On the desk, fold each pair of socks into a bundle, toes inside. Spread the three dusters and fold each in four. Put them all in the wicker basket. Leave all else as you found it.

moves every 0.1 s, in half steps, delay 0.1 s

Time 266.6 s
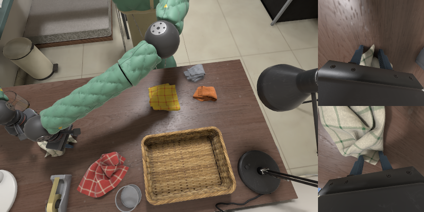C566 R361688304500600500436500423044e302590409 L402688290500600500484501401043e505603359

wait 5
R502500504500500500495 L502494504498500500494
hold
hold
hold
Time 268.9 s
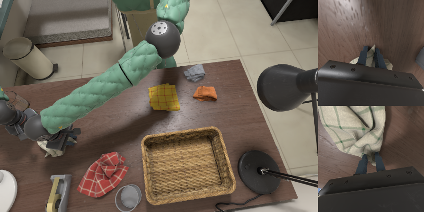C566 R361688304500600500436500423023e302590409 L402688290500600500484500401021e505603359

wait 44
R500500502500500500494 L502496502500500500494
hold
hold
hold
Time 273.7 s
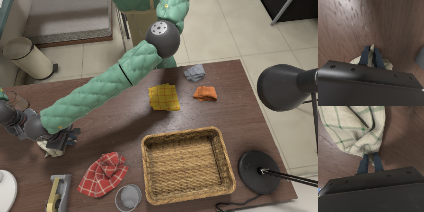C566 R361688304500600500436500423017e302590409 L402688290500600500484500401015e505603359

R502500504500500500494 L502498502500500500495
hold
hold
hold
R502500502500500500497 L502496502500500500497
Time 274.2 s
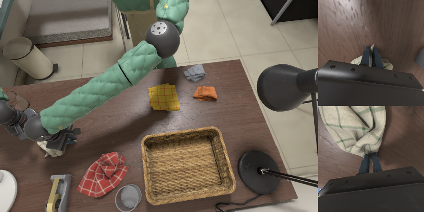C566 R361688304500600500436500423011e302590409 L402688290500600500484500401010e505603359

R502500502500500500497
hold
hold
R500500502500500500495 L502496502498500500495
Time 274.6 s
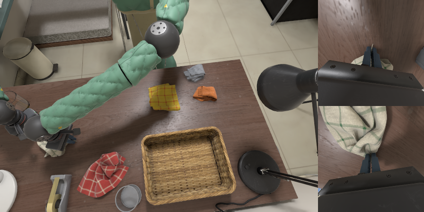C566 R361688304500600500436500423006e302590409 L402688290500600500484501401005e505603359

hold
hold
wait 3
R502486502500498500500 L502482502
R502468502500494500500 L504466502500498502500
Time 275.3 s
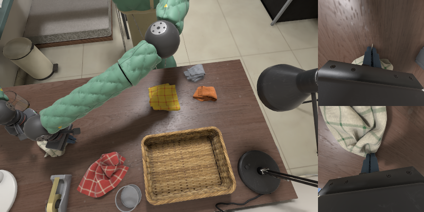C566 R361688304500600500436500423002e302590409 L402688290501600500484500401003e505603359

R502448502500490500500 L506450503
R502434504500488500500 L508438505500498500500e490474501
R504428502500484500500 L508430505500496500500
R502426502500482500500 L509426505500494500500
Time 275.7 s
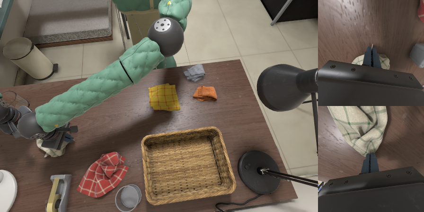C566 R361678304500600500442500419002e300587411 L403678290500600500486500401003e509595358

R502426498500480500500 L515426506502494500500
R504424496500480500500e507478491 L519424508502494500500
R506426497502480500500 L521426510500492500500e506466497
R508428497502478502500 L525430513500492500500
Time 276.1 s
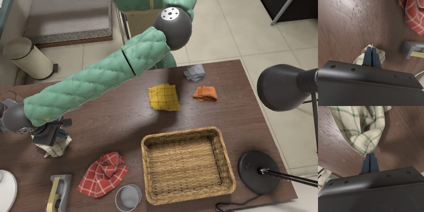C566 R361662303501600500455500411002e300583412 L405662291500600500491500400003e515586356

R508430497500480500500 L529430511500494500500
R511432495500480500500 L531432512500494500500
R517436496500482500500 L535436512500494500500
R527436497500482500500e515480476 L539436514500494500500e522470498
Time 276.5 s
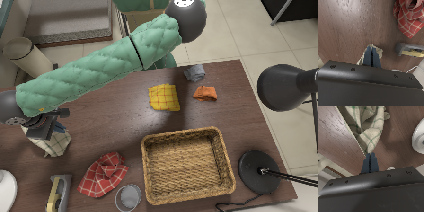C566 R363648302500600500468500405002e300580412 L411648293500600500496500400003e524579355

R534436498500484500500 L547436513502494500500
R543438497500484500500 L551438516502494500500
R549444497500482500500 L555444516500494500500
R551446496500482500500 L557446516500494500500
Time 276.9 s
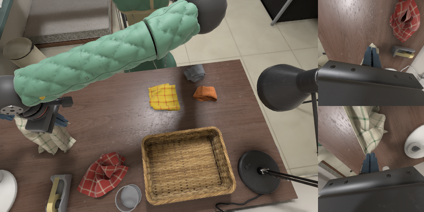C566 R371636301501600500480500402002e303575408 L421635296500600500500500400003e536570355

R551454498500484500500 L557456516500494500500e540480503
R550462500500486500500 L558462517500496500500
R552466502500486500500 L559466515500496500500
R556468500500488500500 L563468515502496500500
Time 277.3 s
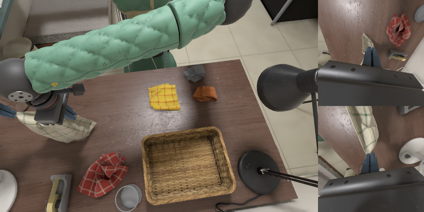C566 R381627300500600500492500400002e307572402 L433627299500600499503499400003e549565356

R560470501500490500500e531484461 L567472516502496500500
R562472503500490500500 L569474516
R566474503500488500500 L570476518500496498500e549490510
R568480504500488500500 L570478518e551490512
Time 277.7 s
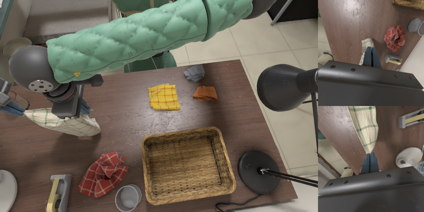C566 R394622300500600500500500400002e312568396 L447622302500600500506500400003e563562359

R566482503498490500500 L569482516500498500500e551496512
R564486503498492500500 L565488513500498500500e547510509
R554490504500494500500 L555490512500496500500e537508508
R542494505500494500500 L543494511
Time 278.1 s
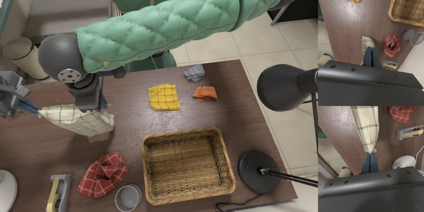C566 R407619300500600500507500400002e318566389 L461619304500600500508500400003e576560362

R522496502500496500500 L523496507
R508498503
hold
hold
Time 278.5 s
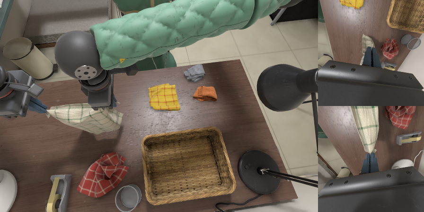C566 R411619300500600500509500400002e319566388 L465619305500600500509500400003e578560363

hold
hold
R504494502
R504494504
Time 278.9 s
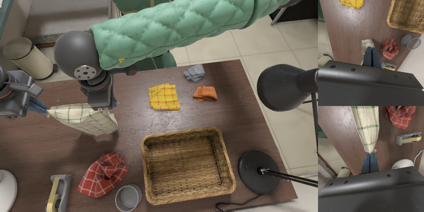C566 R411619300500600500509500400002e319566388 L465619305500600500509500400003e578560363

R504496504
hold
hold
hold
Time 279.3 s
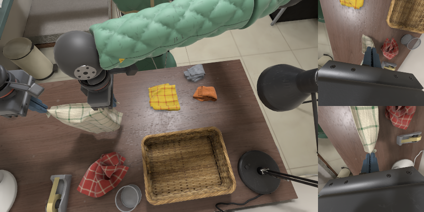C566 R411619301500600500509500400002e319566388 L465619305500600500509500400003e578560363

hold
R502496502
hold
hold
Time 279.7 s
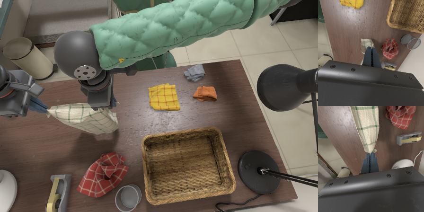C566 R411619300500600500509500400002e319566388 L465619305500600500509500400003e578560363

hold
hold
hold
hold
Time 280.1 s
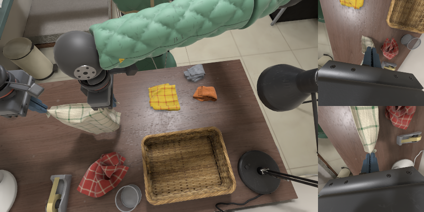C566 R411619300500600500509500400002e319566388 L465619305500600500509500400003e578560363

hold
hold
hold
hold
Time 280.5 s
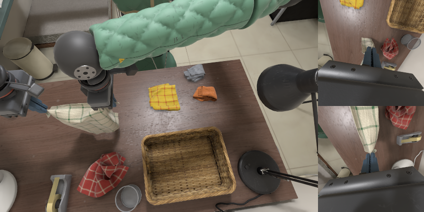C566 R411619300500600500509500400002e319566388 L465619305500600500509500400003e578560363

hold
hold
hold
hold
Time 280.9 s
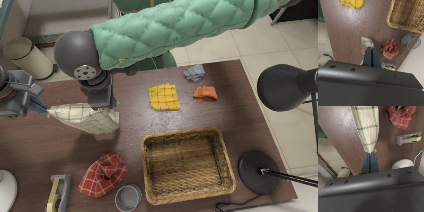C566 R411619300500600500509500400002e319566388 L465619305500600500509500400003e578560363

hold
hold
hold
hold
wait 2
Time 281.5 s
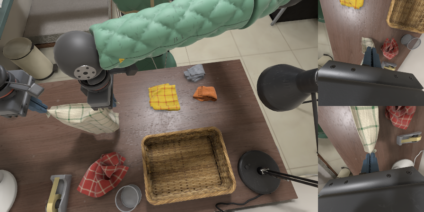C566 R411619300500600500509500400002e319566388 L465619305500600500509500400003e578560363

hold
R502496502500508500500 L502498502500492500500
R500496502500516500500 L504498502500484500500
R500498500500522500500 L506498503500476500500
R498498500500528500500 L506498501500470500500
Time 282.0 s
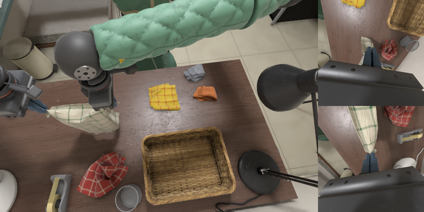C566 R411619300500600500498500400002e319566388 L465619305500600500519500402003e579560363

R498498500500534500500 L506498501500466500500
R498498500500538500500 L506498501500464500500e490500497
R498500500500538502500 L506498501500462500500
R498498502500538502500 L508498501500462500500
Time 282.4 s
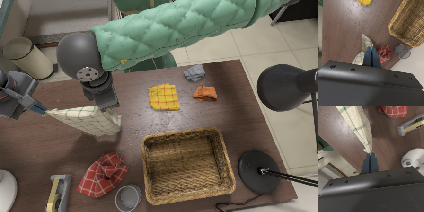C566 R410619300500600500472500404002e319566388 L466619305500600500544500410003e579559363

R498498502500536500500e509498491 L508500501500464500500
R498498500500536500500 L506498501500464500500
R498498500498534500500 L506498501500464500500
R498498500498532500500 L506498501500468500500e490502497
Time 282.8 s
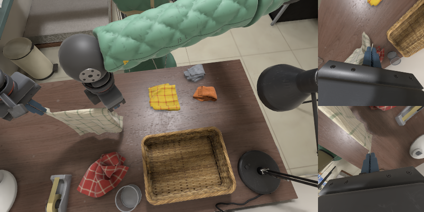C566 R410620299500600500448500414002e319565388 L467619304500600500566500425003e579558364

R498496500500526500500 L506498501498474500500
R498496500500520502500 L506498503498480500500
R498496502500512502500 L508500503500488500500
hold
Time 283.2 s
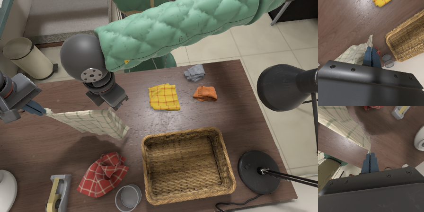C566 R410620299501600500436500423002e319565389 L467620304499600500577500436003e580557364

hold
hold
hold
hold
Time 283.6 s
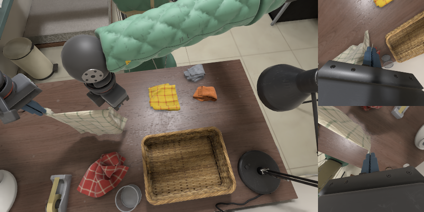C566 R410620299501600500436501423002e319565389 L467620304499600500577501436003e580557364

hold
hold
hold
hold
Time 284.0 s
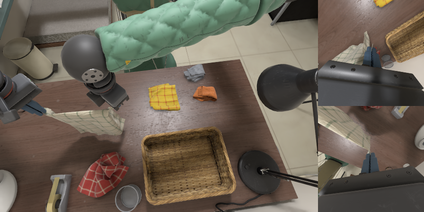C566 R410620299501600500436501423002e319565389 L467620304499600500577501436003e580557364

hold
hold
hold
hold
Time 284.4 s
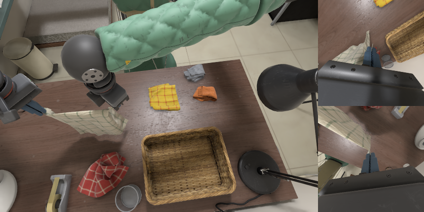C566 R410620299501600500436501423002e319565389 L467620304499600500577501436003e580557364

hold
hold
hold
hold
